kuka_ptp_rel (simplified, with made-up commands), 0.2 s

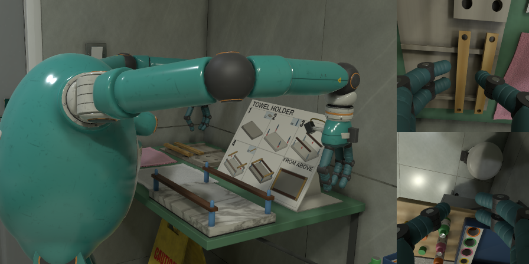R joints 95 75 -85 77 104 -86 -9, 524 -397 178, 1 0 -100, 87 50 1, 29, tips 0 -24 145, 12 23 146, -12 23 146. L joints 70 82 -62 70 96 -88 21, 481 531 123, -1 0 -100, -95 -31 1, 28, tips 0 23 145, 12 -22 147, -12 -22 146. Torso joints 483. Base. Camera -77 -1309 507, 29 94 -21, 96 -29 3

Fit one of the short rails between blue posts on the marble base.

R: PTP_REL {A1 -0.03, A2 0.03, A3 0.00, A4 -0.02, A5 0.01, A6 0.02, A7 -0.05}
R: GRIP(29.5)
L: PTP_REL {A1 -2.40, A2 -0.97, A3 -0.21, A4 0.03, A5 -0.48, A6 2.73, A7 0.15}
L: GRIP(28.3)
